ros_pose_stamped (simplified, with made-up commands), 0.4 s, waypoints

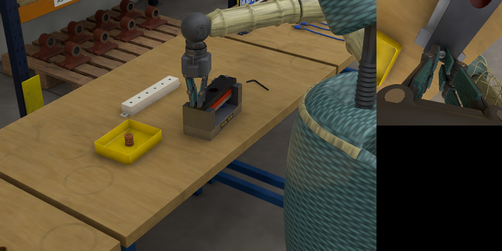R 669 -64 141, -1 0 -100, -83 -56 0, 11. Base. Camera -605 1041 1051, 66 -55 -51, -65 -76 -3
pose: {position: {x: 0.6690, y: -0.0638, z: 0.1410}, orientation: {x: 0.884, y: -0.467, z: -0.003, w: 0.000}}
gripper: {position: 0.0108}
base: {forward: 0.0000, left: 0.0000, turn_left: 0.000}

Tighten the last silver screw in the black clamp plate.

pose: {position: {x: 0.6717, y: -0.0622, z: 0.1417}, orientation: {x: 0.838, y: -0.546, z: 0.000, w: -0.004}}
gripper: {position: 0.0080}
base: {forward: -0.0001, left: 0.0000, turn_left: -0.001}
